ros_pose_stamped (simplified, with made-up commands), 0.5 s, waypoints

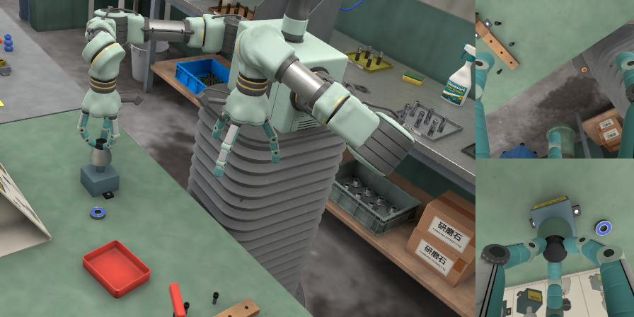R 513 -73 145, 0 0 -100, 65 76 0, 22, tips 0 -19 146, 17 10 146, -16 9 146. L 358 277 300, 0 0 -100, 0 -100 0, 142, tips 0 82 147, 71 -41 147, -71 -41 147. Base. Camera 942 969 874, -54 -64 -54, -82 55 18
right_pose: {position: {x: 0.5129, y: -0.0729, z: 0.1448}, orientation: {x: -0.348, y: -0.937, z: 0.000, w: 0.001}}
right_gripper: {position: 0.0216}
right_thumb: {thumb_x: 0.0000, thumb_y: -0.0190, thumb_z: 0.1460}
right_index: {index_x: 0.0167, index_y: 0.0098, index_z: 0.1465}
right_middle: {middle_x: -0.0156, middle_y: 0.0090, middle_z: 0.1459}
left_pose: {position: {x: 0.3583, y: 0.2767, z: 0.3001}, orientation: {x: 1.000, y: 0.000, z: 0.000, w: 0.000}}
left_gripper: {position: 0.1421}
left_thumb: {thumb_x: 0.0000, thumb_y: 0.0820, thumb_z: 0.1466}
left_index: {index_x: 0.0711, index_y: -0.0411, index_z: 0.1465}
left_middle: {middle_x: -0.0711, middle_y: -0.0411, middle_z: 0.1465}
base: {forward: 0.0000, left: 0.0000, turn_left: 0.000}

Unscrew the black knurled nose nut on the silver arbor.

right_pose: {position: {x: 0.5119, y: -0.0730, z: 0.1456}, orientation: {x: 0.095, y: -0.995, z: 0.002, w: 0.002}}
right_gripper: {position: 0.0069}
right_thumb: {thumb_x: 0.0000, thumb_y: 0.0031, thumb_z: 0.1339}
right_index: {index_x: -0.0099, index_y: -0.0095, index_z: 0.1281}
right_middle: {middle_x: 0.0115, middle_y: -0.0045, middle_z: 0.1270}
left_pose: {position: {x: 0.3578, y: 0.2771, z: 0.3001}, orientation: {x: 1.000, y: 0.000, z: 0.000, w: 0.000}}
base: {forward: -0.0001, left: 0.0001, turn_left: 0.000}
